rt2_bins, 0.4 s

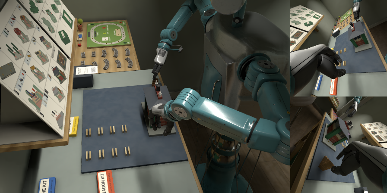R 321 -270 87, 32 10 -94, 38 90 22, 17, tips 14 24 124, 15 69 126, 6 43 74. L 397 264 212, 3 -5 -100, -50 86 -6, 25, tips 15 -27 124, 21 -67 126, 4 -67 125. Base. Camera 562 1007 915, -12 -80 -60, -99 15 -1

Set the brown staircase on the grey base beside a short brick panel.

0 127 128 111 129 126 128 231 128 133 129 128 122 128 128 128 128 128 128 128 128 128 128 188 128 128 128 128 128 128 128 128 128 128 128 128
